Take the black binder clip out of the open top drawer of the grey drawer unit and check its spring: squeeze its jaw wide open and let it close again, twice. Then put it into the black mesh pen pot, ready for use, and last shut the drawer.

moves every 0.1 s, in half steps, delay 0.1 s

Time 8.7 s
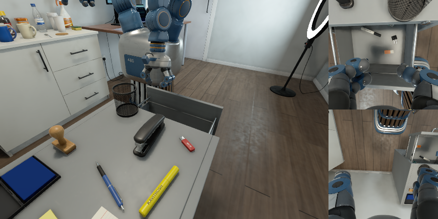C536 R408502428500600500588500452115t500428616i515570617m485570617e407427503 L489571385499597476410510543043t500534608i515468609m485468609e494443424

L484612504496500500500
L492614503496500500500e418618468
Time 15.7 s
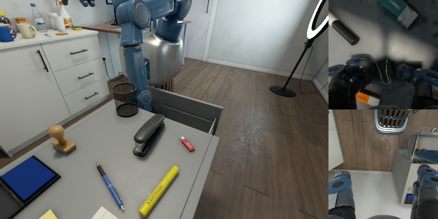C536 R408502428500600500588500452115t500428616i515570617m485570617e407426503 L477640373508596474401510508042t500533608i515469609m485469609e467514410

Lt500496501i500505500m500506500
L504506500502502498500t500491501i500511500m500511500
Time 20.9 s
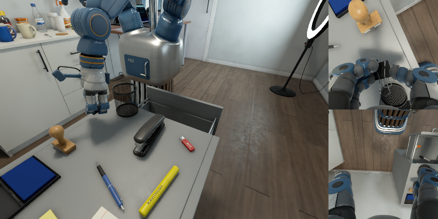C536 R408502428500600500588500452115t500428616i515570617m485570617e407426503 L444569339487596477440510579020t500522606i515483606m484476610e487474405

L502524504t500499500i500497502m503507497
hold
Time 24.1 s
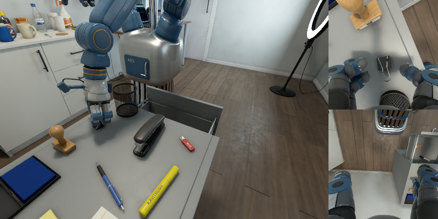C536 R408502428500600500588500452115t500428616i515570617m485570617e407427503 L445573338487597478437509577057t500542612i515462613m485462614e487479404

L526488501515474492500t500504502
L530494501517472492500
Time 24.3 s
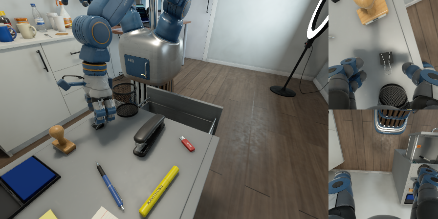C536 R408502428500600500588500452115t500428616i515570617m485570617e407427503 L447571338491598482431507572067t500546615i515456616m485456617e487477404

L530494501517472492500
L530494503515472490500
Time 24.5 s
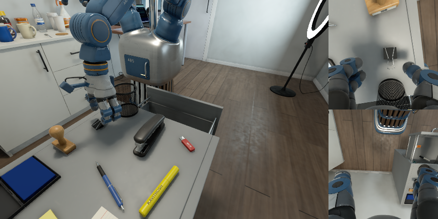C536 R408502428500600500588500452115t500428616i515570617m485570617e407427503 L451570338496599488424504565069t500547615i515455617m485455617e487478404

L530492501515474490500
L528492501515474490500
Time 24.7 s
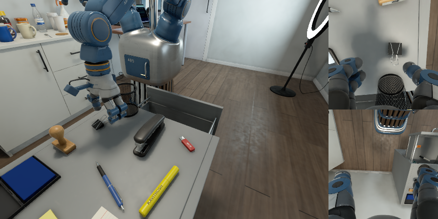C536 R408502428500600500588500452115t500428616i515570617m485570617e407427503 L454570339500600494418504556069t500547615i515455617m485455617e487480403

L528494501513474489500
L522494502509478491500
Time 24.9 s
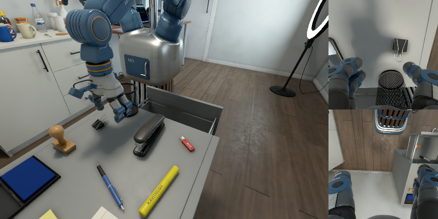C536 R408502428500600500588500452115t500428616i515570617m485570617e407427503 L457569339504600500412504548070t500547615i515455617m485455617e486483403

L514496501505486493500
hold
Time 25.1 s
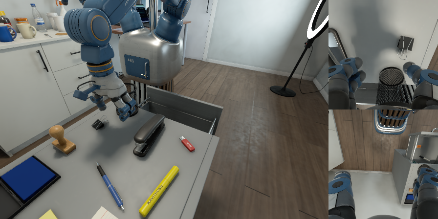C536 R408502428500600500588500452115t500428616i515570617m485570617e407427503 L459568339507600503409505541070t500547615i515455617m485455617e486485402

L502500502
hold
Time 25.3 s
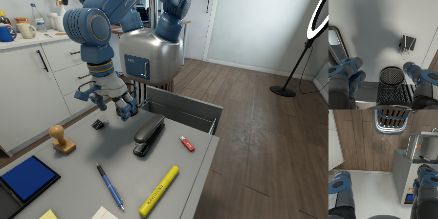C536 R408502428500600500588500452115t500428616i515570617m485570617e407427503 L460568339508600504409506540070t500547615i515455617m485455617e486486402

hold
L500512498500502500500
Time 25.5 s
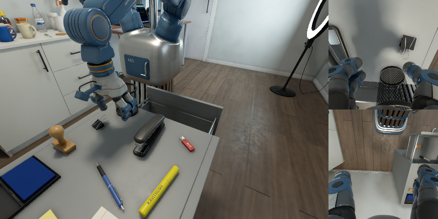C536 R408502428500600500588500452115t500428616i515570617m485570617e407427503 L460568339508600504409506540070t500547615i515455617m485455617e486486402

L502522498500506500500
L504526500
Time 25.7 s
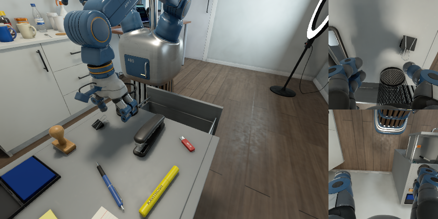C536 R408502428500600500588500452115t500428616i515570617m485570617e407427503 L460570339508600504409506542070t500547615i515455617m485455617e485487402

L504522500500502500500
L504522502500502500500
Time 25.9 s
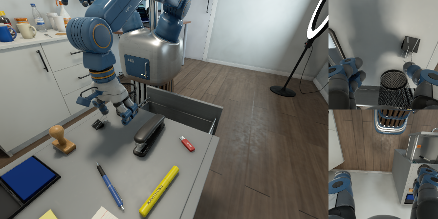C536 R408502428500600500588500452115t500428616i515570617m485570617e407427503 L460573338508600503410506543070t500547615i515455617m485455617e485488402

L504524502
L504530502
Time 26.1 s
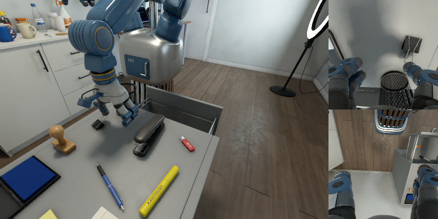C536 R408502429500600500588500452115t500428616i515570617m485570617e407427503 L460574339507600503410505544070t500547615i515455617m485455617e486490401

L502530502
L502524502t500499501
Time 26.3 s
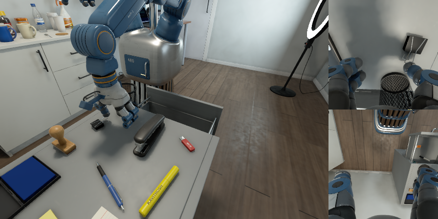C536 R408502429500600500588500452115t500428616i515570617m485570617e407427503 L461576339507600504410504544070t500548614i515455617m485455617e486491401

hold
hold
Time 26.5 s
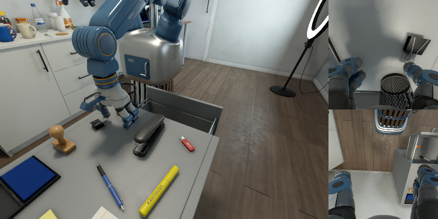C536 R408502429500600500588500452115t500428616i515570617m485570617e407427503 L461576339506600504410504544070t500547614i515455617m485455617e486491401

L500506500t500499502
L500496500
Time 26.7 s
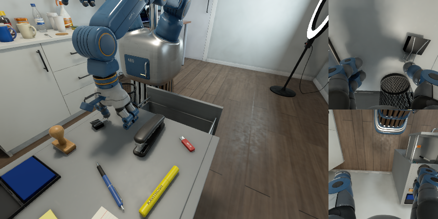C536 R408502429500600500588500452115t500428616i515570617m485570617e407427503 L461576339506600504410504544070t500547615i515455617m485455617e486491401

L500488498
L500486498
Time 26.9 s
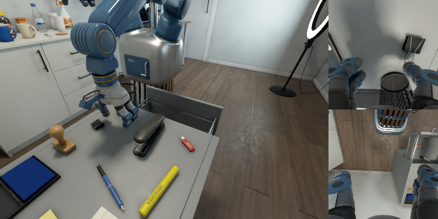C536 R408502428500600500588500452115t500428616i515570617m485570617e407427503 L461574338506600504410504544070t500547616i515455617m485455617e486490401

L500482500
L498478500t500499500
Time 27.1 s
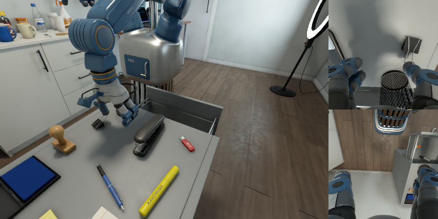C536 R408502428500600500588500452115t500428616i515570617m485570617e407427503 L461573338507600504410505544069t500547616i515455617m485455617e486489401

L498482500t500500499
hold
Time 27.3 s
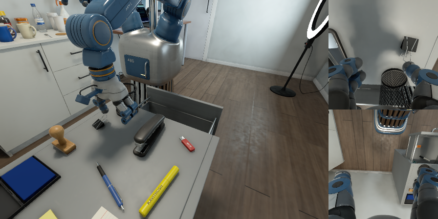C536 R408502428500600500588500452115t500428616i515570617m485570617e407427503 L460570338508600504410506544069t500546616i515455617m485455617e486488402

L502498500
hold
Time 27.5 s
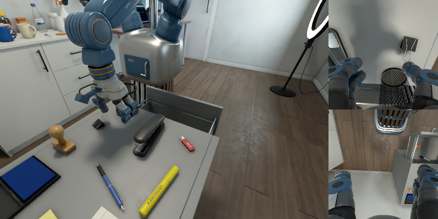C536 R408502428500600500588500452115t500428616i515570617m485570617e407427503 L460570338508600503410506544069t500547616i515455617m485455617e486487402

L500500502
L500508502
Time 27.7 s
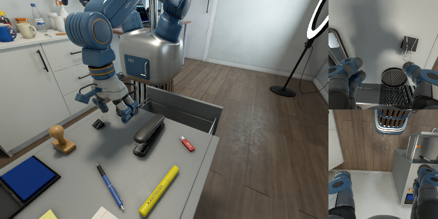C536 R408502428500600500588500452115t500428616i515570617m485570617e407427503 L460570338508600503410506544069t500547615i515455617m485455617e486487402

L500518502
L502522502
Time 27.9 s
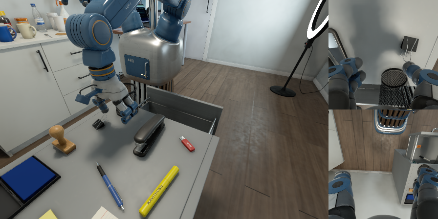C536 R408502428500600500588500452115t500428616i515570617m485570617e407427503 L460571338508600503410506544069t500547615i515455617m485455617e486488402

L502520502
L502518502
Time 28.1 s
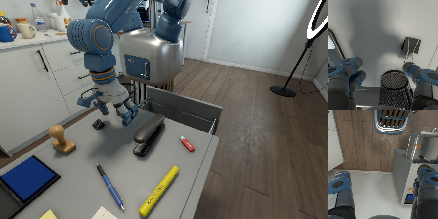C536 R408502428500600500588500452115t500428616i515570617m485570617e407427503 L460573338508600503410506544069t500547615i515455617m485455617e485489402

L504526504
L504528502
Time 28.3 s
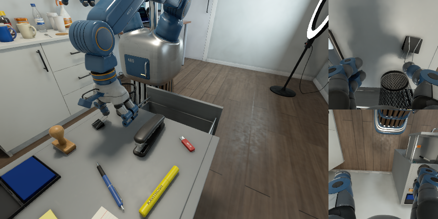C536 R408502429500600500588500452115t500428616i515570617m485570617e407427503 L461574339507600503410505544069t500547615i515455617m485455617e486490401

L502528502
L502524502
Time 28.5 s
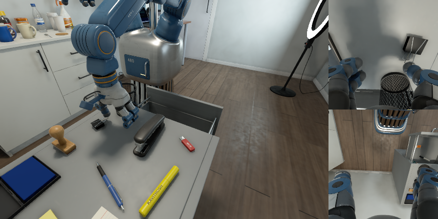C536 R408502429500600500588500452115t500428616i515570617m485570617e407427503 L461576339507600504410504544069t500547615i515455617m485455617e486490401

hold
hold
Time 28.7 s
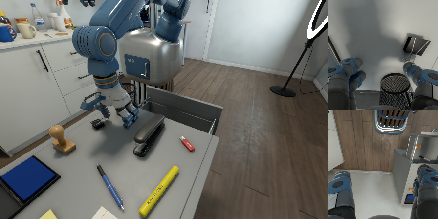C536 R408502429500600500588500452115t500428616i515570617m485570617e407427503 L461576339506600504410504544069t500547615i515455617m485455617e486491401

L500506500
L500496500
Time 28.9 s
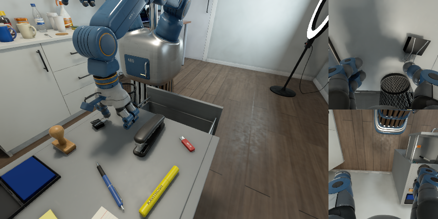C536 R408502429500600500588500452115t500428616i515570617m485570617e407427503 L461576339506600504410504544069t500547615i515455617m485455617e486491401

L498488500t500501501
L498486500
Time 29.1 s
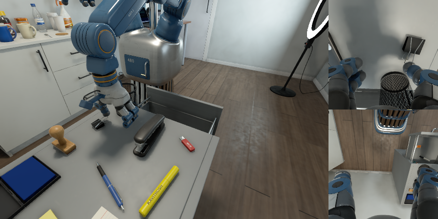C536 R408502428500600500588500452115t500428616i515570617m485570617e407427503 L461574339506600504410504544069t500547615i515455617m485455617e486490401

L498480500500502496500t500500501
L496470500498504498500t500497498i500503498m500502498
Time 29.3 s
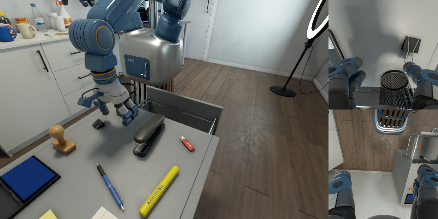C536 R408502428500600500588500452115t500428616i515570617m485570617e407427503 L460573338507600504410505544070t500548615i515455617m485455617e486489401

L488478501492514505500t500491494i500508494m500507494
L478494502489524509500t500488493i500512493m500511493
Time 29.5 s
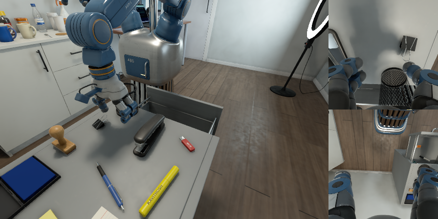C536 R408502428500600500588500452115t500428616i515570617m485570617e407427503 L460569338507600502411505546067t500546615i515457616m485457616e486487402

L472504505487528511500t500490495i500508496m500508496
L470506505485528512500t500495499i500503499m500503499
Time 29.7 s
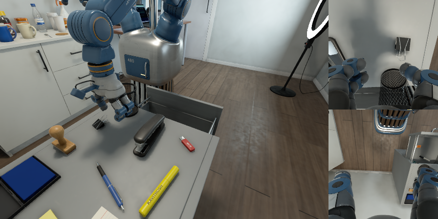C536 R408502428500600500588500452115t500428616i515570617m485570617e407427503 L457570339503600497416504555052t500538610i515464611m485463612e486483403

L470504505483528512500t500500499i500501499m500501499
L470506505483530512500t500497499i500503499m500503499
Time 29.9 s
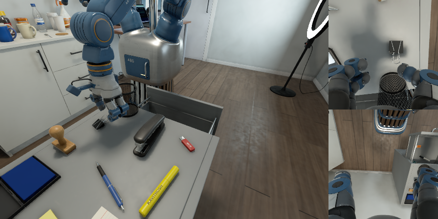C536 R408502428500600500588500452115t500428616i515570617m485570617e407427503 L454570339498600492423504563048t500535609i515465611m485465611e487480403

L472506505483530510500t500498499
L472506505483528508500t500498499i500501499m500501499
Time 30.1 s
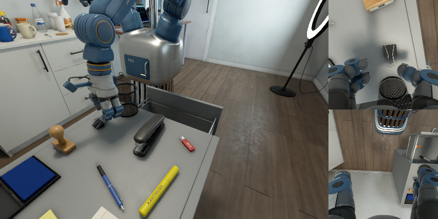C536 R408502428500600500588500452115t500428616i515570617m485570617e407427503 L450571340493599486430505571046t500535609i515467610m485466610e488477404

L477506506484524506500t500499499i500501499m500502499
L482504506488518505500
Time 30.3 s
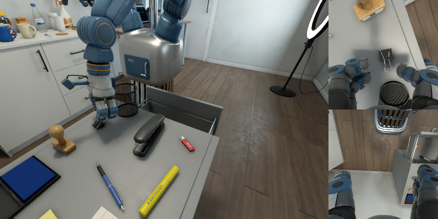C536 R408502428500600500588500452115t500428616i515570617m485570617e407427503 L448572340489597480438508578044t500534608i515467610m485467610e488475405

L490502501494510503500i500501500
L498500500
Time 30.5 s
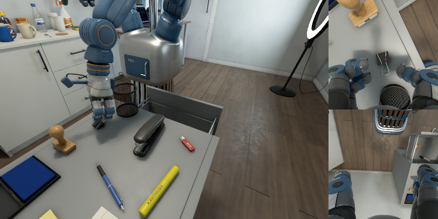C536 R408502428500600500588500452115t500428616i515570617m485570617e407427503 L446572341486596477442510581043t500533608i515468609m485468610e488474405

hold
hold
L498512498
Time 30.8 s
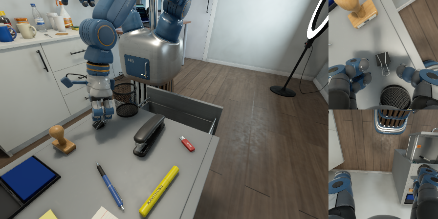C536 R408502428500600500588500452115t500428616i515570617m485570617e407427503 L446572341486596477443511581042t500533608i515468609m485468609e488474405

L497524494500498502500
L497528494
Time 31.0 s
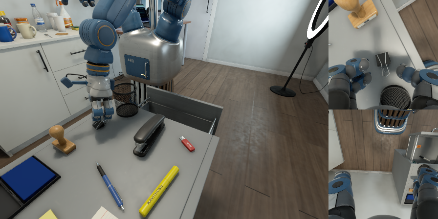C536 R408502428500600500588500452115t500428616i515570617m485570617e407427503 L446573340486596477443511581042t500533608i515468609m485468609e488475405

L497522494
L498520496
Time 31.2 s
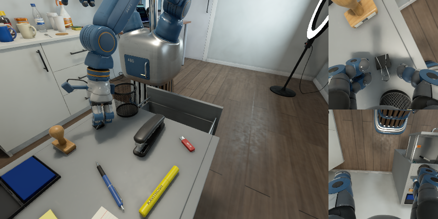C536 R408502428500600500588500452115t500428616i515570617m485570617e407427503 L445577340485596478442510581042t500533608i515468609m485468609e488478404

L498520496
L497518494
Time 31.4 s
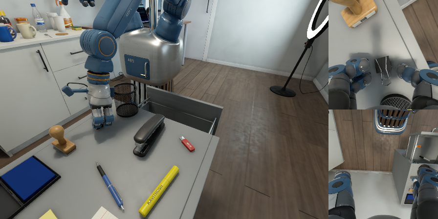C536 R408502428500600500588500452115t500428616i515570617m485570617e407427503 L445579339485596478442510581042t500533608i515468609m485468609e487480403

L498518496
L498510498
